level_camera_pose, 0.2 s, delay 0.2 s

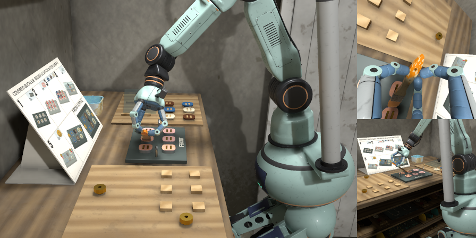R -98 441 1017, -19 80 -58, -98 -14 12, 18, tips 0 -24 132, 13 8 129, -8 8 130. Base. Camera 539, 1 36 93, 100 -3 0
R475610504481580442402486512018t500500500i500500500m500500500 B500500500

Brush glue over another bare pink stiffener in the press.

R475606504482580442402486512002t500515492i497490494m502486493
